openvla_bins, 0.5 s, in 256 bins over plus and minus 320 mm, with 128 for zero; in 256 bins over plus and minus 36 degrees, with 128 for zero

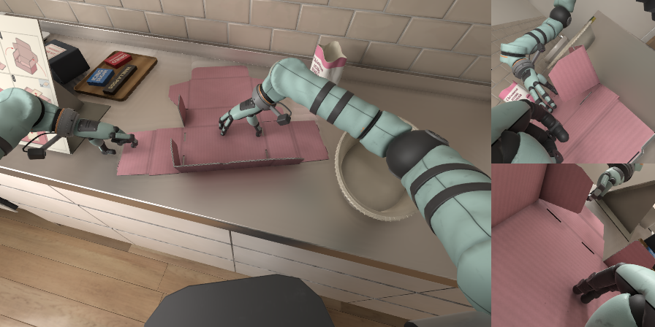R -13 -86 630, -4 56 83, -100 -8 0, 81, tips 13 -8 102, 18 89 104, 3 89 105. L -308 -33 580, 30 50 81, -95 25 20, 31, tips 13 -9 91, 13 -70 91, 5 -36 63. Base. Head -7 50. Camera 485, 1 -56 -83

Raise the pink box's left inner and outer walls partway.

128 128 128 128 128 128 255 129 128 128 128 128 128 128 128 128 131 131 132 129 133 124 99 128 128 128 128 128 128 128 128 128 128 128 128 128 128
